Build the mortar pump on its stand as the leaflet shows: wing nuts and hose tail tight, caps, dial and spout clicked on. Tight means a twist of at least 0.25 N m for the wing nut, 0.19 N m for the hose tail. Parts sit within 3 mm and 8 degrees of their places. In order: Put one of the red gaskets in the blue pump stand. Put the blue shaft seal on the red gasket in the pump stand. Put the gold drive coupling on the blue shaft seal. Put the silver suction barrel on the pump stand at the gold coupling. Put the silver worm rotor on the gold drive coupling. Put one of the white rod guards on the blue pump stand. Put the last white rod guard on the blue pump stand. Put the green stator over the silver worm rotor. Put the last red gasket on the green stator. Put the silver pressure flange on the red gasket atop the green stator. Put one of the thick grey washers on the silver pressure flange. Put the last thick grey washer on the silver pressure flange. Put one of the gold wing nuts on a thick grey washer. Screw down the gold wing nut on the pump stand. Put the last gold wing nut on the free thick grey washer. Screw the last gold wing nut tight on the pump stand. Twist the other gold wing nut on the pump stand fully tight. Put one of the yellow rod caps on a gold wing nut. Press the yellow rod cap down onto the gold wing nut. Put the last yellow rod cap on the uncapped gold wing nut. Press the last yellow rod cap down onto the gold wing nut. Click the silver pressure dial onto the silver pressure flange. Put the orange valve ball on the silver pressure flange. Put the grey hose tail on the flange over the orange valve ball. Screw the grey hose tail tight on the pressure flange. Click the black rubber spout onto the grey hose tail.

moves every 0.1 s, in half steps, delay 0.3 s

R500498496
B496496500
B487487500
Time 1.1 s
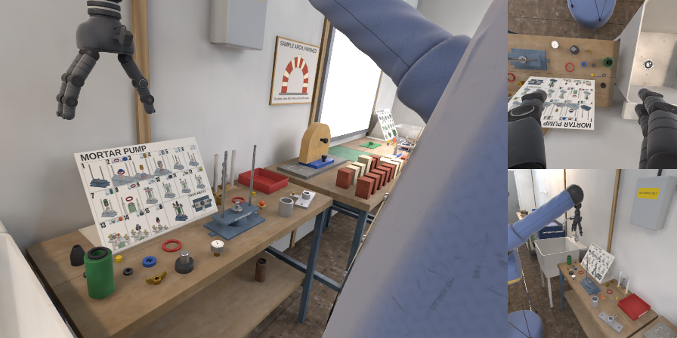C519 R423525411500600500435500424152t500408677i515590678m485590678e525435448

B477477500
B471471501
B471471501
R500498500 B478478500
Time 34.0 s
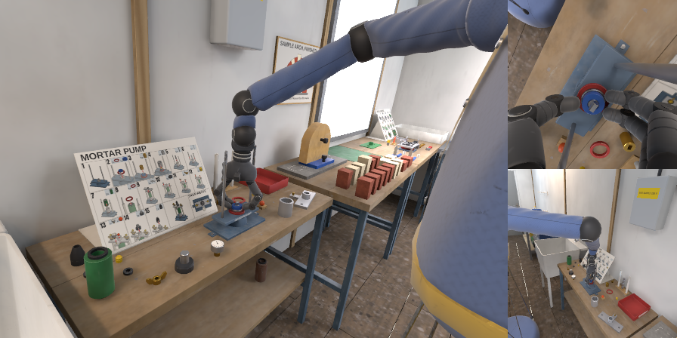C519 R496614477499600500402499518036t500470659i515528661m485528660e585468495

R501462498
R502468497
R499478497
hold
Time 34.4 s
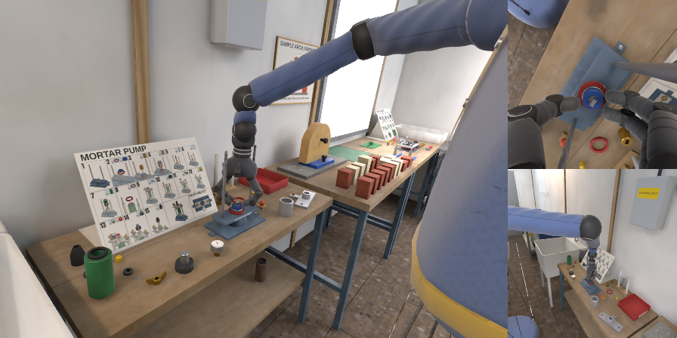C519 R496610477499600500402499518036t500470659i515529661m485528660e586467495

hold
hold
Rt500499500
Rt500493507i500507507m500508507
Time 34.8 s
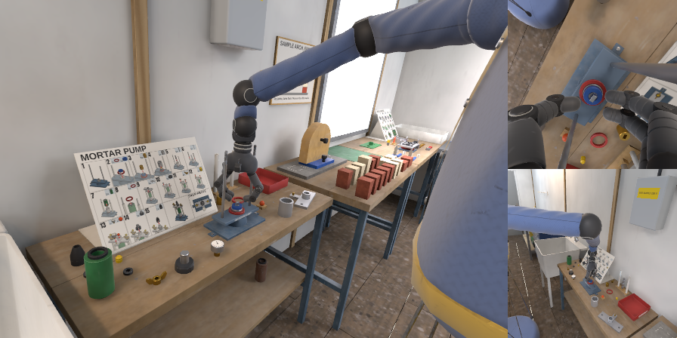C519 R496607477499600500402499518035t500471659i515529661m485528660e587465495

Rt500476517i500526517m500527517
Rt500454519i500547518m500548518
Rt500454511i500550509m500551509
Rt500465500i500533500
Rt500482497i500515498m500514498
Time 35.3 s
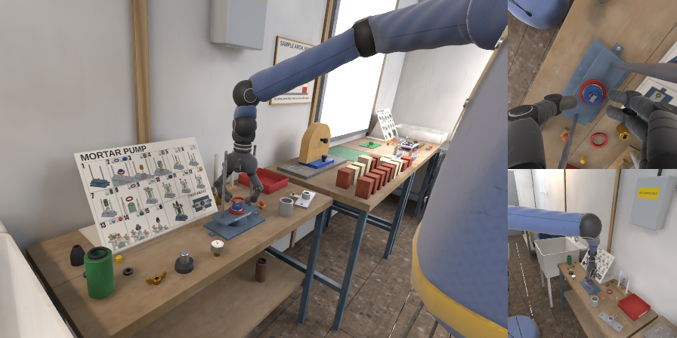C519 R496607477499600500402499518045t500466664i515534666m485533665e587465495

Ri500505499
Rt500497499
R501494498t500504500i500496500m500497500
R501476498t500512500i500488500m500489500
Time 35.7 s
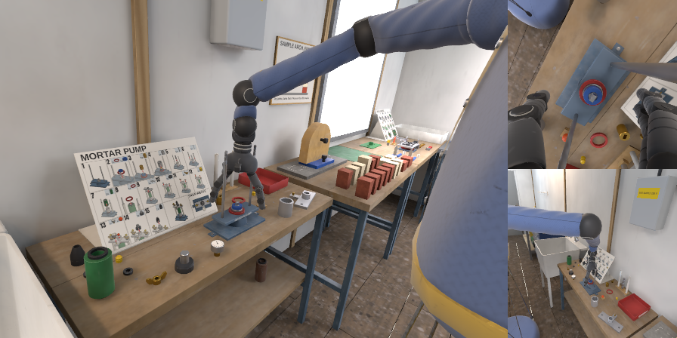C519 R496607477499600500402499518152t500411678i515589679m485590679e587465495

R499454497m500489499
R499424497t500509499i500490499m500490499
R502398497t500507499i500490499m500490499e520448502
R499382497t500506500i500489500m500489500e514438499
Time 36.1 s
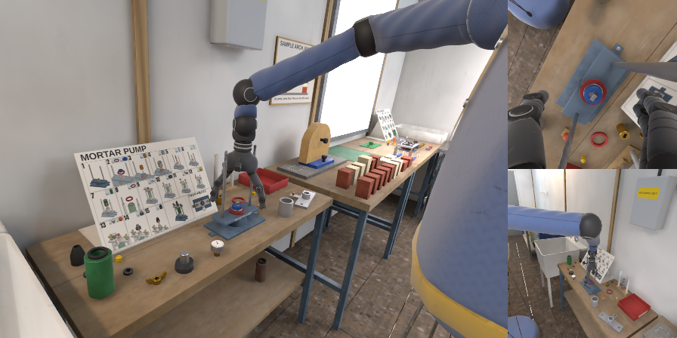C519 R496605478499600500402499518148t500414678i515584679m485584679e588464496

R499372497t500506500i500489500m500488500e515434497
R499370497t500507500i500488500m500488500e518434496
R499372497t500507500i500489500m500488500e519438495
R499372497499498497500t500508500i500488500m500488500e516438493
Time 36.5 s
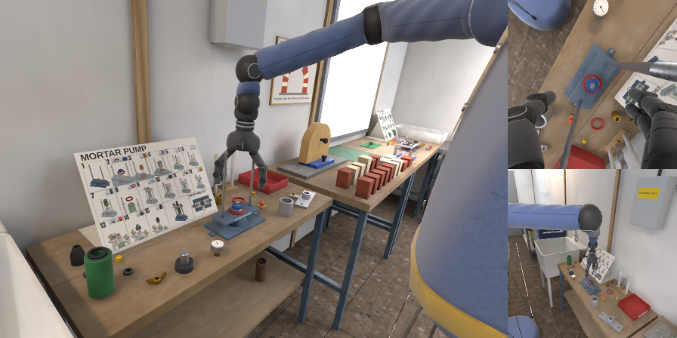C519 R496589478499600500402499518125t500424677i515572678m485572678e593453496

R497374501499494497500t500508500i500488500m500488500e510436490
R492394509499478497500t500509500i500488500m500488500e498422483
R485424522499458497500t500509500i500488500m500488500e488428481
R481480533501438498500t500510500i500488500m500488500e477466487
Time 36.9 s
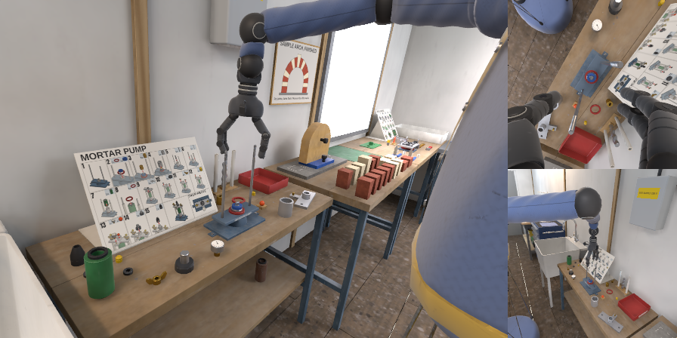C519 R496561478498600500402498518102t500433677i515558678m485557678e598438495

R479532541501424498500t500509500i500488500m500488500e468502496
R477566544500422500500t500511500i500488500m500488500e463524500
R477578544502424501500t500511500i500495500m500495500e465544505
R479588541502422501500t500512500i500495500m500495500e465552505
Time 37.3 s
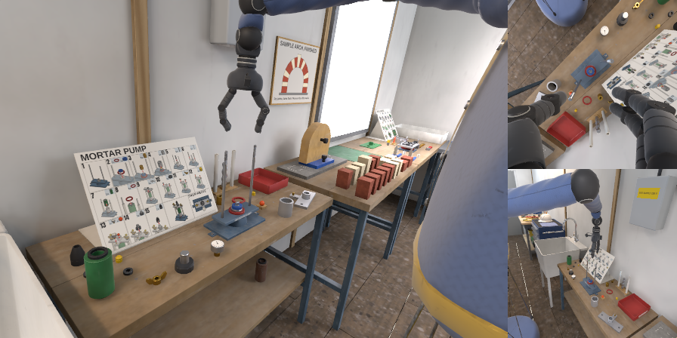C519 R493543482499600500401499487073t500445677i515541678m485540678e596424492

R479590541502420501500t500512500i500496500e456544500
R479594541502418504500i500499500m500499500e451542497
R478596543502418504500t500503499i500496499m500496499e452540496
R477596544502418504500t500503500i500499500m500499500e440544491
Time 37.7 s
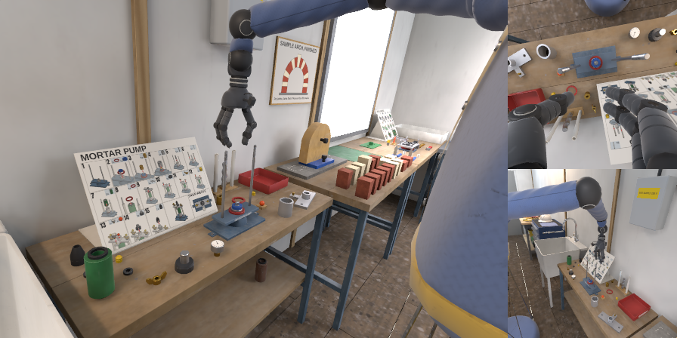C519 R488560493501600499424500435050t500459677i515531678m485530678e588432492

R477596544503416502500t500503500i500499500m500499500
R478594543503418502500t500506499i500497500m500498500
R478594543501418503500t500501500i500499500m500500501
R481592538501428503500t500501500i500501500m500501500e451570488
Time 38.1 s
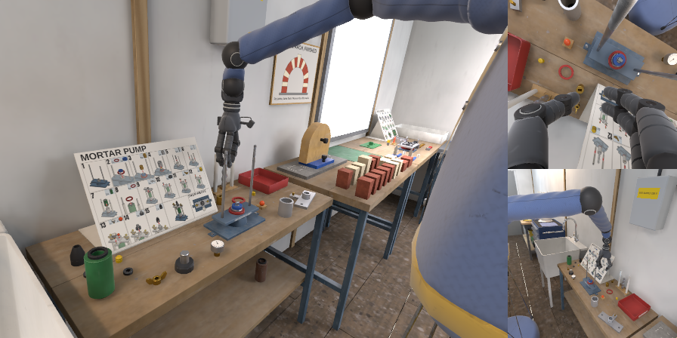C519 R483581503501600499477499403038t500467677i515528678m485527678e576439491

R485590531502442504500e469594494
R491574516503464502500i500501500
R497550505503484502500e501578503
R499524497e510558506
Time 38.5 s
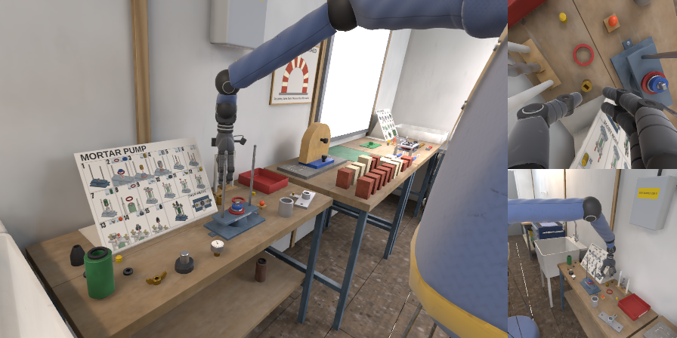C519 R478602513501600499535498406034t500470677i515527678m485527678e563450487

R505508496
hold
hold
hold
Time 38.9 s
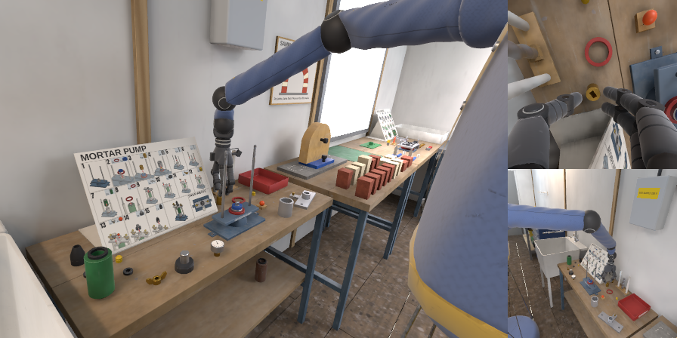C519 R477614516501600500551499414035t500471677i515528678m485528678e563465488

R501498498
R501502498
R501512498e494532499
R500522500499500502500e498544499
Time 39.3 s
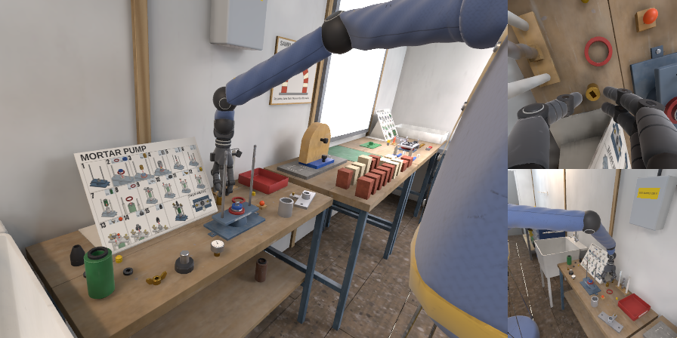C519 R477614515500600500551500414035t500471677i515528678m485528678e563465488

R500526500e497544498
R499522497e496536495
R499514497e495534497
R502506497e497526498
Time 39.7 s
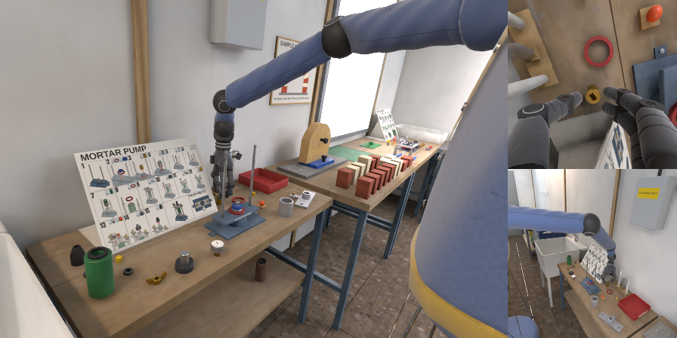C519 R477617516500600500551500414035t500471677i515528678m485528678e564469488

Re497518498
hold
hold
hold
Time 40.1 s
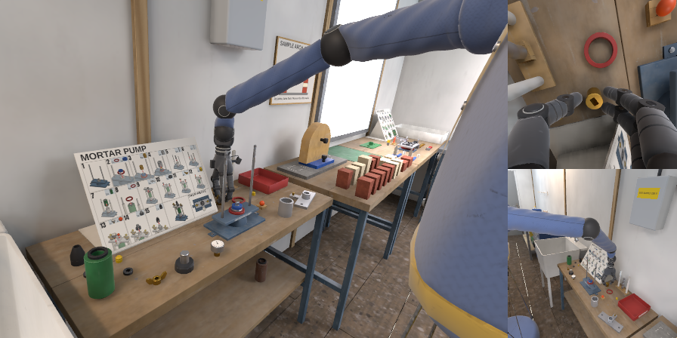C519 R477622516500600499551500414035t500471677i515528678m485528678e565474488

Rt500505500i500495500m500495500
hold
Rt500505500i500495500
Rt500505500i500495500m500495500
Rt500505500i500495500
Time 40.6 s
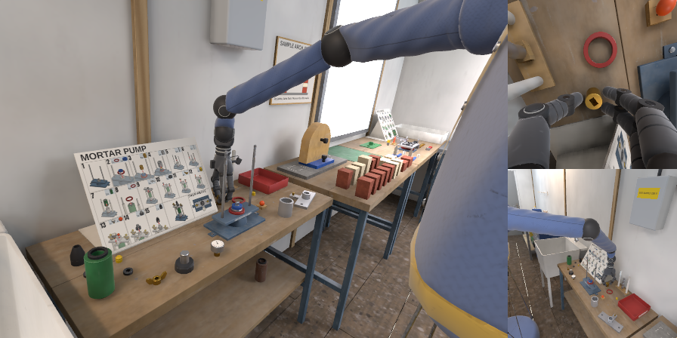C519 R477622516500600500551500414030t500473677i515525678m485525678e565474488

Rt500499500i500495500m500501500
Rt500502499i500499499m500498499
Rt500506498i500497499m500495499
Rt500509497i500496498m500494498
hold
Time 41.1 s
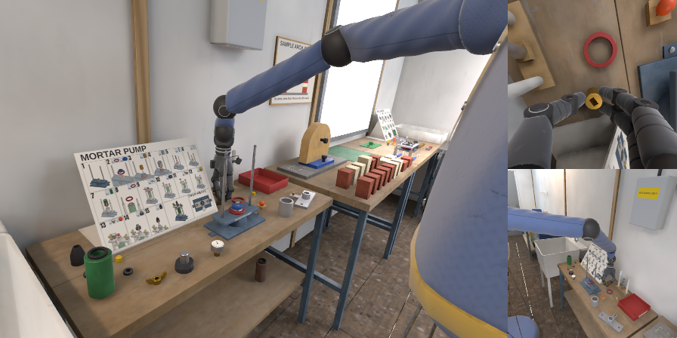C519 R477622516500600500551500414023t500476677i515520679m485523678e565474488

Rm500494498
Ri500495499
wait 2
R499494497
hold
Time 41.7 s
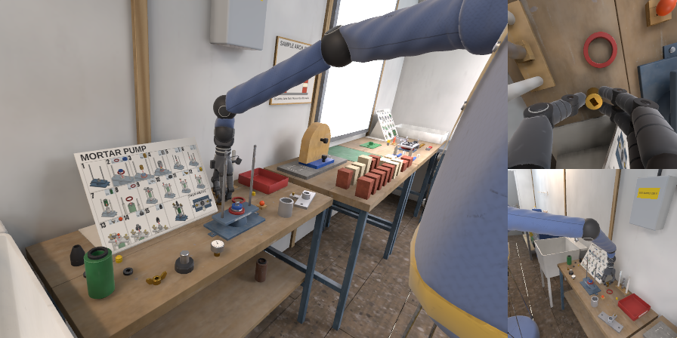C519 R477622516500600500551500414020t500478676i515520678m485522678e565474488

hold
hold
R500474496
R501450494
R504420489500504500500i500495498m500493498
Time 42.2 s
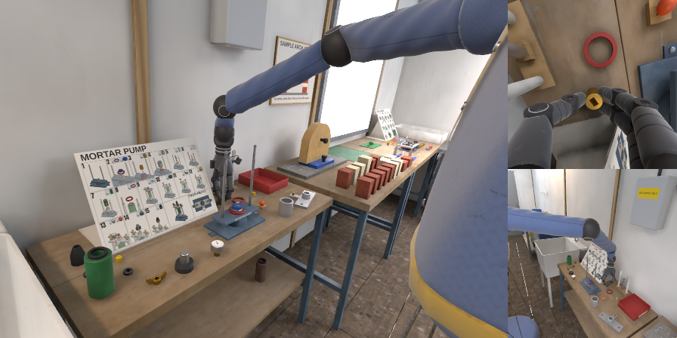C519 R477622516500600500551500414020t500478676i515520678m485522678e565474488

R512400479501506498500t500509497i500494498
R518388460501510498500m500492498
R530394439498516499500t500510497e548440516
R541414415498522499500
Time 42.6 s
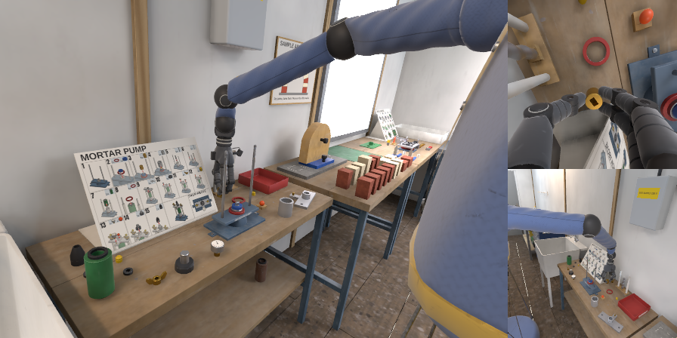C519 R478610514499600500549500413020t500478676i515519678m485522678e568468490

R547434400499526497500
R552458392498526496500
R551470393497526498500e540496507
R540510413498522499500e519512504
